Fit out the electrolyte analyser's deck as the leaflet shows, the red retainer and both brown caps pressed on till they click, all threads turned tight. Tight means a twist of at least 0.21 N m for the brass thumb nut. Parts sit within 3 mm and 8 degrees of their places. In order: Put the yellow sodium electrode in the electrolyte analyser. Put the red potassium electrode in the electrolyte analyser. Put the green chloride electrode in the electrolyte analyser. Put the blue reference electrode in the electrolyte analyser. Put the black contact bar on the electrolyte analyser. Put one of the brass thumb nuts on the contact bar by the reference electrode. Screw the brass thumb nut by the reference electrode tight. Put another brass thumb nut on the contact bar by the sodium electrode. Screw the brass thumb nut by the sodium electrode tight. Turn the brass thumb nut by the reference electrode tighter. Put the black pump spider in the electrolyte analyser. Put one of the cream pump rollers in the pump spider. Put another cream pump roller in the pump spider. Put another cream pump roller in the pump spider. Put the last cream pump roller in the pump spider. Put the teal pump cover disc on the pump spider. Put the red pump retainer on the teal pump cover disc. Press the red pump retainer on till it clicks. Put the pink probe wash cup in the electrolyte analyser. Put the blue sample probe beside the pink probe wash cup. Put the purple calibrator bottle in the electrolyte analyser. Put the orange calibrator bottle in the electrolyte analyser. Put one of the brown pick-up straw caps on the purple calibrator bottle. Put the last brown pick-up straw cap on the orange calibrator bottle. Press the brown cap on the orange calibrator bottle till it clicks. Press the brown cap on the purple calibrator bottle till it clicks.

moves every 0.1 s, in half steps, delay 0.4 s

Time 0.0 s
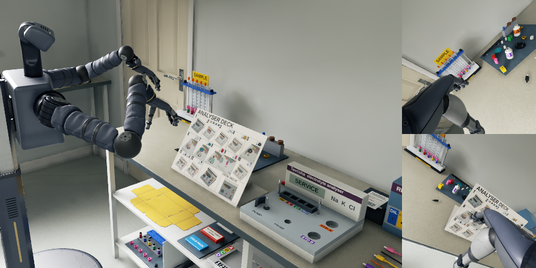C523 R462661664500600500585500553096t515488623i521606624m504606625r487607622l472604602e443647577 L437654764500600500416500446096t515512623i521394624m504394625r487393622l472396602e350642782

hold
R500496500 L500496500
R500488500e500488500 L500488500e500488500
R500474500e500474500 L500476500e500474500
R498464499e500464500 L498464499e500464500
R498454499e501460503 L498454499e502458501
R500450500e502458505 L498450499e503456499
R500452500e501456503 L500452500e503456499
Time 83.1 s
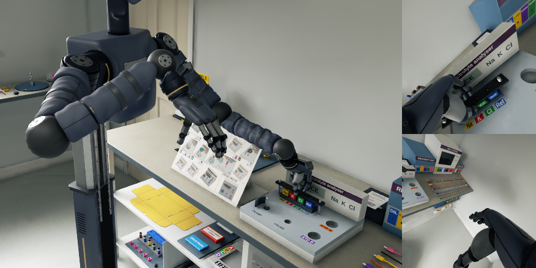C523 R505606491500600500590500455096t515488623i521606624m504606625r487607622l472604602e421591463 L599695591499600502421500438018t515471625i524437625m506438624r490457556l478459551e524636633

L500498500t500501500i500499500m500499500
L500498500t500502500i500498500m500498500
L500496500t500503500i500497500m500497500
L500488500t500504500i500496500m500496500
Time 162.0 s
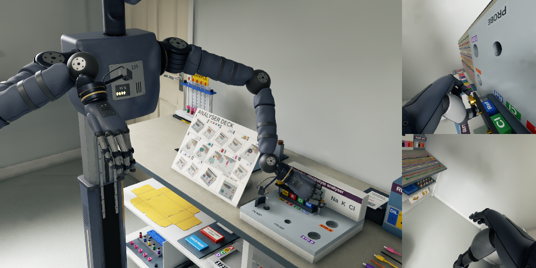C523 R456606469500600500566500424096t515488623i521606624m504606625r487607622l472604602e367592475 L612694574579554528466500594018t517474624i515426625m506456564r490458557l478459552e557604633

L505500496502446501500t500499500r500500502e480524425
R500500500 L506500492500446500500m500500501r500500502
L507498490501448498500r500500502l501500501
L505500496500456500500r500500502
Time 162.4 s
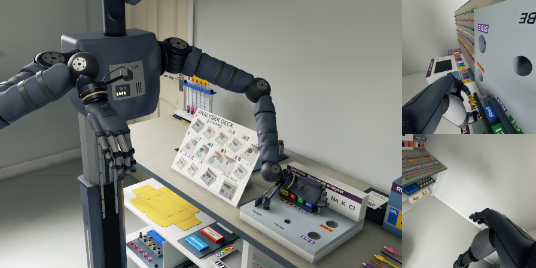C523 R456606468500600500566500424096t515488623i521606624m504606625r487607622l472604602e368592475 L613694573563554555434501575026t515482625i515426625m506457573r490459562l478460557e556609621

L503500499500470500500
L502498501500484500500r500501501l500501501
hold
hold
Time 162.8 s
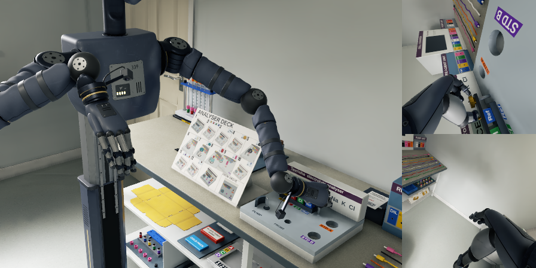C523 R456606468500600500566500424096t515488623i521606624m504606625r487607622l472604602e367592475 L613694573537554576410500544025t515481624i515426625m506457574r490459565l478460558e550615605

hold
Lt500495500i500504500
R498500499 L500498500501500498500i500505500
L500498500t500495500
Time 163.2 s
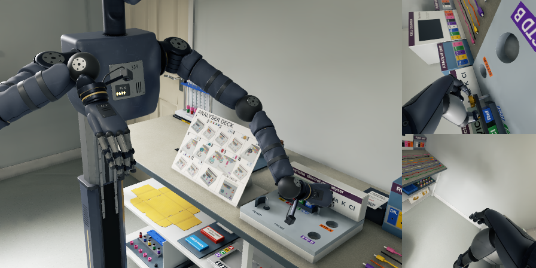C523 R456606468500600500566500424096t515488623i521606624m504606625r487607622l472604602e367592475 L613694573525554580405499530025t515481624i515426625m506457574r490460566l479461560e546618598

L500500500t500495500i500505500
Lt500496500i500505500
Lt500496500i500505500
Lt500495500i501505500
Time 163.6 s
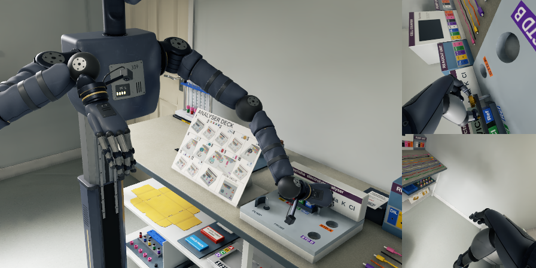C523 R456606468500600500566500424096t515488623i521606624m504606625r487607622l472604602e367592475 L613694573525554580405500530022t515479625i515427625m506457574r490460566l478461560e546618598

Lt501491498i502509498r500500499l500500499
Lt503473490i505527490m500500497r500500497l501499498
Lt505458478i508541477l501500497
Lt506455475i508544473m500500497r500500497l501499497
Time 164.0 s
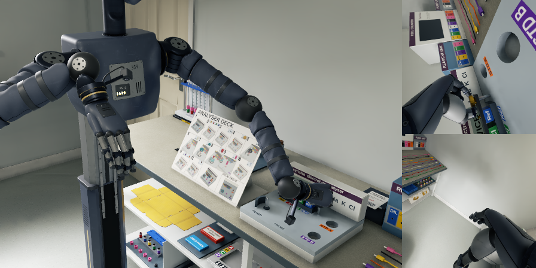C523 R456606468500600500566500424096t515488623i521606624m504606625r487607622l472604602e367592475 L613694573525554580405500530013t515473625i515433626m506457574r490460566l478461560e546618597

Lt506455475i507545472m500500497r500500497
Lm500500497r500500497l501500498
Lt506456475m500500497r500500497l500500498
L501500498500504500500m500500497r500500497l500500498
L501500498498506499500
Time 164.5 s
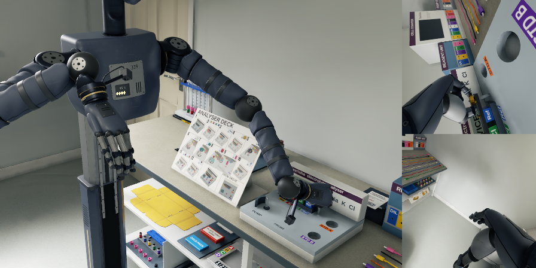C523 R456606469500600500566500424096t515488623i521606624m504606625r487607622l472604602e367592475 L613694573525554580405500530009t516470624i516435625m507457571r490460563l479461557e546618598

L501500498498512499500t506457476m500500497r500499497l500499498
L501500498500518500500
L501500498500522500500
L500500500500528500500m500499498r500499499l500499499
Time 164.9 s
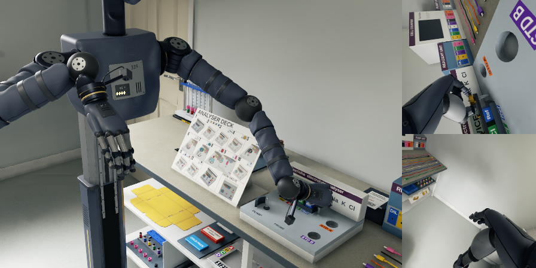C523 R456606468500600500566500424096t515488623i521606624m504606625r487607622l472604602e367592475 L613694573526554580405500531008t515469624i515434625m507456567r490460560l479460554e546618598

L500498500500532500500
L500500500500534500500e522476540
L498500499498534499500t505458477r499499499l500499499
L498500499498534499500
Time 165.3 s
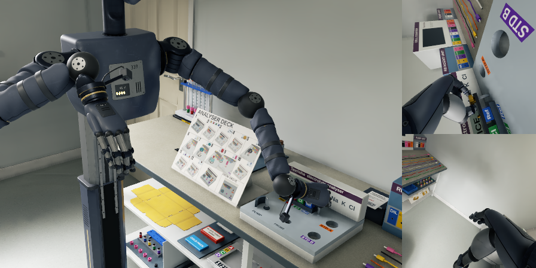C523 R456606469500600500566500425096t515488623i521606624m504606625r487607622l472604602e367592475 L613694573534554577409500541008t516468624i515433625m507456565r490459557l478459552e549616604

L496498495500534500500
L494498495500536500500
L494498495500536500500
L494498495498534499500
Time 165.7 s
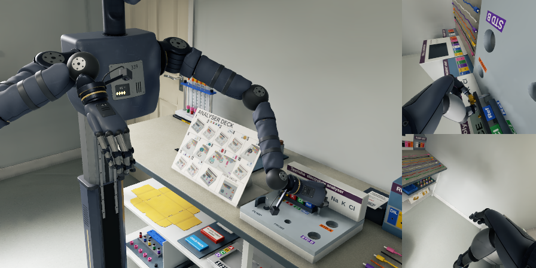C523 R456606469500600500566500425096t515488623i521606624m504606625r487607622l472604602e367592475 L613694574549554569418500558009t516468624i515433625m507455563r490458557l478458552e554612613

L492498494497534501500
L492500494499536502500
L492500494500536500500
L492498494500536500500e504482531
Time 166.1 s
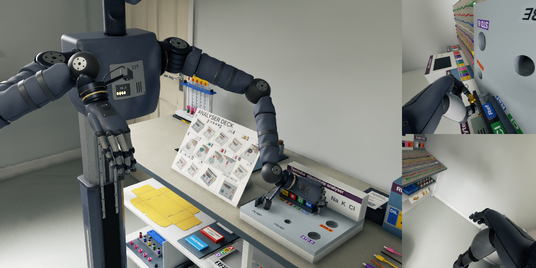C523 R456606469500600500566500425096t515488623i521606624m504606625r487607622l472604602e367592475 L613694575565553554436500577007t517467623i515433625m507455563r490458556l478458551e556608622

L491500495499534502500t503460478i510547472r500499500e503484529
L489500495499528502500e502486528
L490500493498520499500e500494518
hold
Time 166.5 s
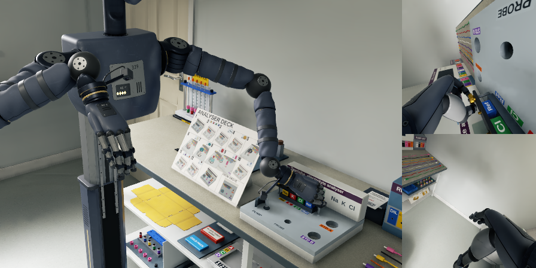C523 R456606469500600500566500425096t515488623i521606624m504606625r487607622l472604602e367592475 L613694575574554540453500588007t517467623i515433625m507455563r490458556l478458551e557606630

L491498491499506502500
hold
hold
Lt500479492i505528490
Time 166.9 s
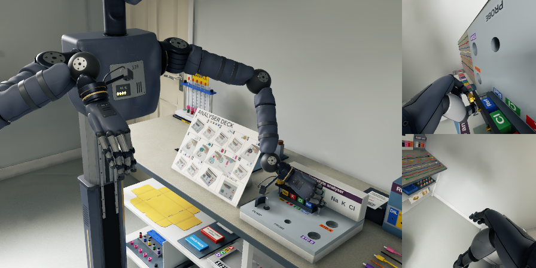C523 R456606469500600500566500424096t515488623i521606624m504606625r487607622l472604602e367592475 L613694575581553524471500596007t517466623i515433625m507455563r490457556l478458551e557603634

L491496491t500499500i500501500
L491492491t500501500i500498500
L493488492t500502499i500497499
L496484495500494500500t500501499i500496500
R500500500 L499486497500480500500t499508500i500492500m500501503r500501502l500501501
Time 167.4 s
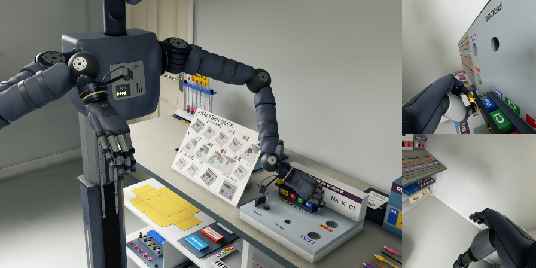C523 R456606469500600500566500424096t515488623i521606624m504606625r487607622l472604602e367592475 L613694575581554524472500596008t517467623i515433625m507455563r490457556l478458551e558603635

L503492495500466500500t498512500i500494500m500500506r500503503l501502505
L505498494501458498500t498509501i500498500m500502507r500502506l500501503
L504500493500454500500m500500506r500501504l501502505
L504500493500452500500m500500505l500500503e493518438
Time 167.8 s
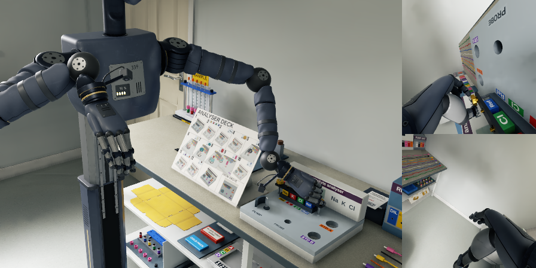C523 R456606468500600500566500424096t515488623i521606624m504606625r487607622l472604602e367592475 L612693574581554523473500596014t517472624i515430625m507455563r490457556l478458551e558602635

L503500495500452500500r500500502l500500502
L503498495501454498500r500500502l500500502
L505500496500454500500m500500501r500500502
L505500494500454500500r500500502
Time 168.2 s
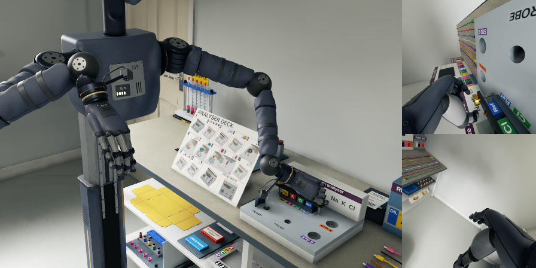C523 R456606468500600500565500424096t515488623i521606624m504606625r487607622l472604602e367592475 L613691573571554545446500584026t515482624i515425625m507457570r490460561l478460555e557605627

L503500495500462500500r500500502l501500501
L502500496500474500500r500500502
L501500498500486500500
Ll500501501
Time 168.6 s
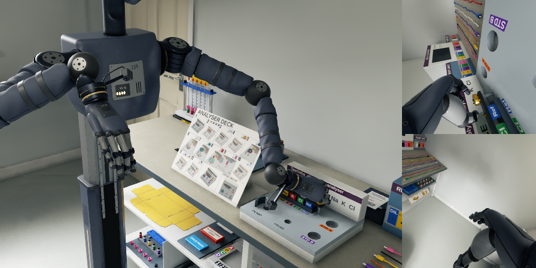C523 R456606468500600500566500424096t515488623i521606624m504606625r487607622l472604602e367592475 L613691573554554565423500564026t515482624i515425625m507456573r490460563l478460558e555610614

hold
L502498501
hold
hold
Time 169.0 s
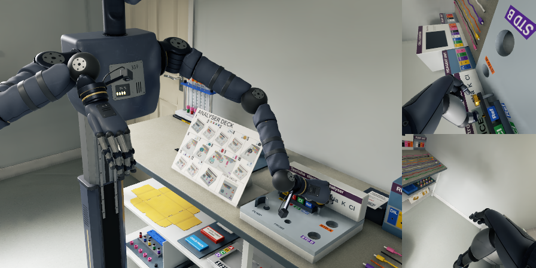C523 R456606468500600500566500424096t515488623i521606624m504606625r487607622l472604602e367592475 L613691573535554576409500542026t515482624i515425625m507456574r490460566l479460559e551613606

R498500499 L500504500t500495500i500505500
L502508501
L502510501t500495500i500505500
L500512500t500496500i500505500
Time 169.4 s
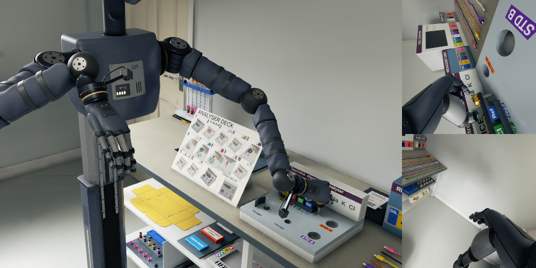C523 R456606469500600500566500424096t515488623i521606624m504606625r487607622l472604602e367592475 L613691573535554576409500542026t515482624i515425625m507456574r490460566l478461560e551613606

L498510499t500496500i500505500
L500506500t500496500i500505500
Lt500496500i501505500
Lt500499500i500501500
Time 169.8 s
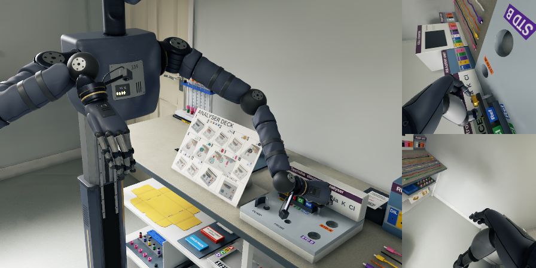C523 R456606468500600500566500424096t515488623i521606624m504606625r487607622l472604602e367592475 L613692573536554576409500542019t515477624i515429625m507456574r490460566l478461560e551614605

Lt502482495i503518494m500500499r500500499l501500498
Lt504465485i506535483m500500497r500500497
Lt506454475i509544473l501500497
Lt506456476m500500497r500500497
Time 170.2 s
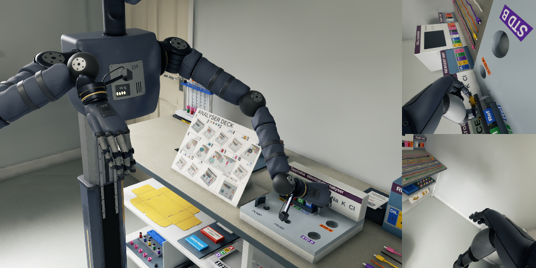C523 R456606468500600500566500424096t515488623i521606624m504606625r487607622l472604602e367592475 L613694573536554576409500542014t515474625i515434626m507456574r490460566l478461560e550615604

Lt506456476i509544473m500500497r500500497l501500497
Lm500500497
Lm500500497r500500497l501499498
Lm500500497l500500498
Lm500500497r500499497l500500498
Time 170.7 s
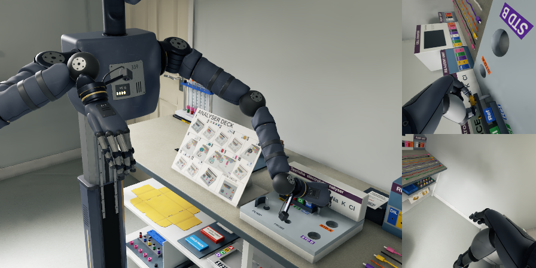C523 R456606469500600500566500425096t515488623i521606624m504606625r487607622l472604602e367592475 L613694573535554576409500542009t515470624i516435625m507456571r490460563l479461557e550615604

L498500495500504500500
L496500494500510500500m500500497r500499498l500499498
L496498494500516500500
L496498495500520500500e514482521
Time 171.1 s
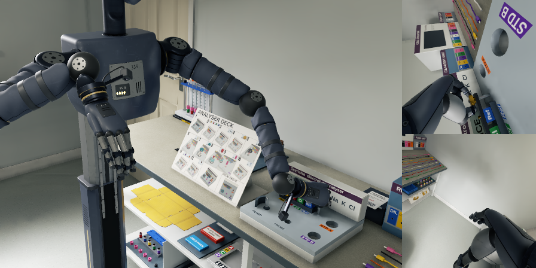C523 R456606469500600500566500425096t515488623i521606624m504606625r487607622l472604602e367592475 L613694573536554576409500542009t515470624i515435625m507456567r490460560l479461554e550615605

L497498496500524500500t506458477m500499499r500499499l500499499
L498500495500526500500
L496500494500526500500
L496498494500524500500t505460478i510547472r499499499l500499500
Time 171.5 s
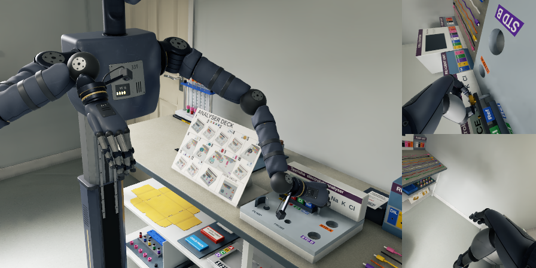C523 R456606469500600500566500425096t515488623i521606624m504606625r487607622l472604602e367592475 L613694573540554574412500548009t515469623i515434625m507456563r490459557l479460552e551614607

L497500492499516502500
hold
hold
L497500489498504499500
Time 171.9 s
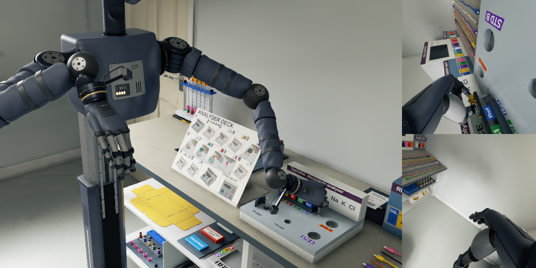C523 R456606469500600500566500425096t515488623i521606624m504606625r487607622l472604602e367592475 L613694574552553567421500562008t516468623i515434625m507455562r490458556l478459551e554611613

L497500489498510499500
L496500491500518500500t503461479r500499500
L496498491500524500500
L495500493500528500500
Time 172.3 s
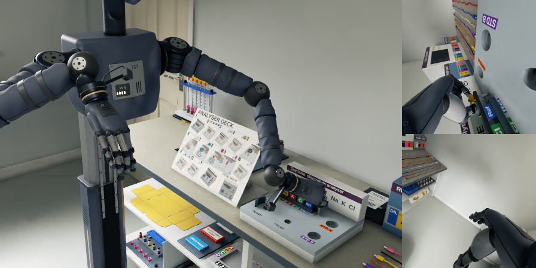C523 R456606469500600500566500425096t515488623i521606624m504606625r487607622l472604602e367592475 L613694574555554563425500566008t517468623i515433625m507455562r490458556l478458551e555610616

L497500496498532499500
L497498496498536499500
L497500496500536500500e508480533
L497500496500534500500t502462480i511549471
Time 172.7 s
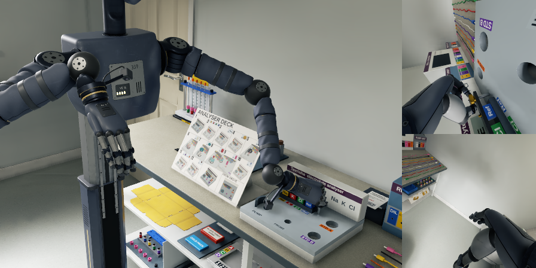C523 R456606469500600500566500424096t515488623i521606624m504606625r487607622l472604602e367592475 L613694574561554558431500573008t517468623i515433625m507455562r490457556l478458551e555609619

L497500496499530502500
L498500495499524502500
hold
L499500493498508499500t501463481i511549470
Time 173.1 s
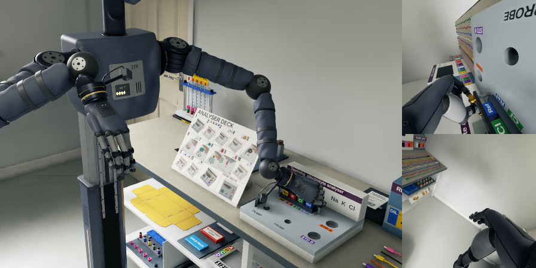C523 R456606469500600500566500424096t515488623i521606624m504606625r487607622l472604602e367592475 L612694574573553543449500586008t518467623i515433625m507455562r490457556l478458551e557606626

hold
hold
Lt499471487i508540480
L499498493t499490497i502515496
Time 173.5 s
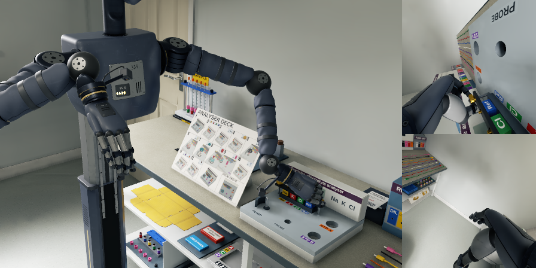C523 R456606469500600500566500424096t515488623i521606624m504606625r487607622l472604602e367592475 L612694574578554533461499592008t518467622i515432625m507455562r490457556l478458551e558604631

Lt500501500i500499500
L499496493t500501500i500497500
L500486496t500502500i500496500
L501474498t500502500i500495500
R502500501 L502454505500496500500t498511500i500493500m500501505r500502503l501502502
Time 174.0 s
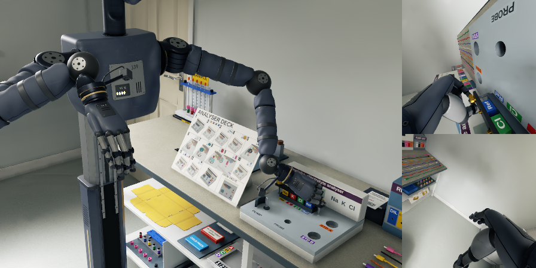C523 R456606469500600500566500424096t515488623i521606624m504606625r487607622l472604602e367592475 L612694574578554532462500593009t518468623i515432625m507455562r490457556l478458551e558604631

L498440513498488504500t497512501i500495500m500501506r500501503l500501503
L493434523496476507500t497508501m499499507r500502507l501502506e507458526
L488434532495464509500m499500506r500500504l500501504
L488444532495458511500m500500505r500500503
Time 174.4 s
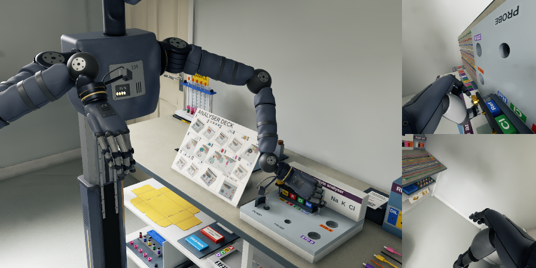C523 R456606468500600500566500424096t515488623i521606624m504606625r487607622l472604602e367592475 L612691573578554531463500593015t519472623i515428625m507455562r490457556l478458551e558602633

L489454530492456512500m500501504r500500502l500500502
L492460529492456512500m500500502r500500502
L492460529490456511500r500500502
L492462529489456508500r500500502l501500501
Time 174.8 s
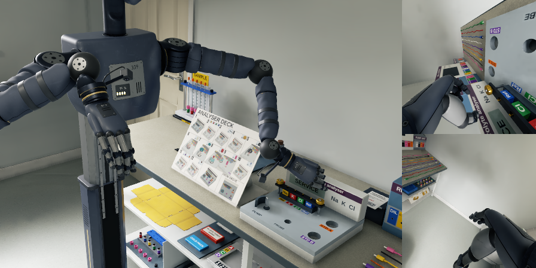C523 R456606469500600500566500424096t515488623i521606624m504606625r487607622l472604602e367592475 L611678578570558541449501586028t516483624i515423625m506456570r490459562l478461556e559594638

L491460531490456506500l501500501
L491462531490460506500r500501501e501482507
L493464528493466505500
L493470523494474504500
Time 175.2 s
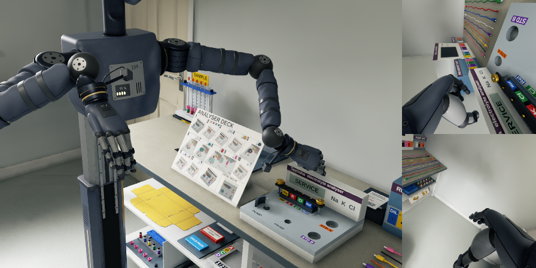C523 R456606468500600500566500424096t515488623i521606624m504606625r487607622l472604602e367592475 L608669585549567556424500565028t515482624i515423625m506456574r490459564l478461558e559591641

L494478520495482502500
L496486512497490501500
hold
hold
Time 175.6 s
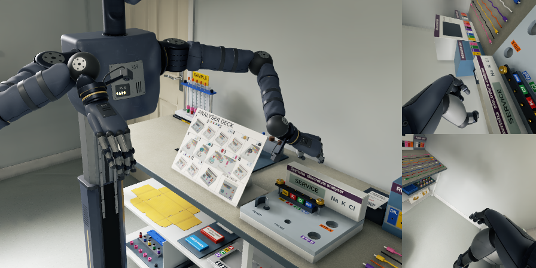C523 R456606468500600500566500425096t515488623i521606624m504606625r487607622l472604602e367592475 L605661592528573563409500541028t515482624i515423625m506456574r490460566l479461559e559587643

R498500499
hold
Lt500504501i501496501m500500505
Lt500512501i502487501m499498520
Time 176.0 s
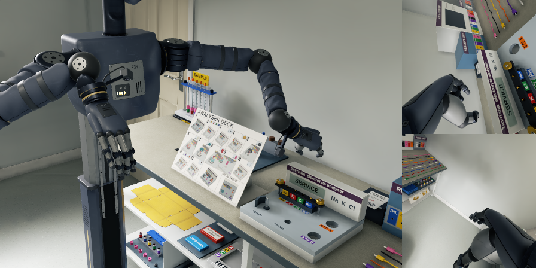C523 R456606469500600500566500425096t515488623i521606624m504606625r487607622l472604602e367592475 L604658595522575563405500532028t515482624i515423625m506456574r490460566l479461559e559587645

Lt500522501i505479501m498477542
Lt500524498i507480499m500445544
Lt500518497i507485497m501446528
Lm502460508
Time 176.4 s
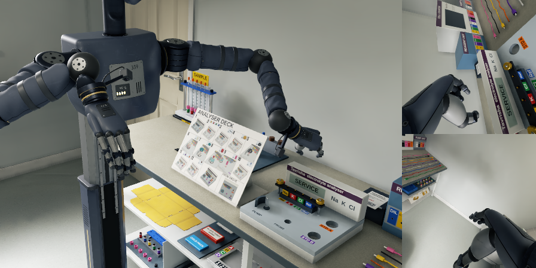C523 R456606468500600500566500424096t515488623i521606624m504606625r487607622l472604602e367592475 L604658594522574563405500533029t515483624i515422626m506456575r490460566l479461559e559587645

Lm501483500
hold
R502500501 L501500503
B500500506
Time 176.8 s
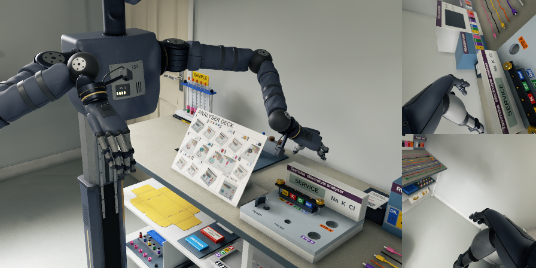C523 R456606468500600500566500424096t515488623i521606624m504606625r487607622l472604602e367592475 L604658595522574563405500533089t515509624i522400626m505411625r490460566l479461559e559587645

B500500519
L501500503 B500500535
R504498502 L502500505 B500500549
R506498506 B500500560
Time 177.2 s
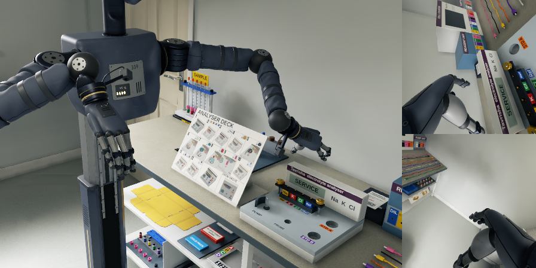C523 R456606468500600500566500424096t515488623i521606624m504606625r487607622l472604602e367592475 L604658595522574563405500533096t515512623i523399626m506394625r490460566l479461559e559587645

L501502506 B500500568
B500500572
R500500500 L499500502500498500500 B500500574
B500500573
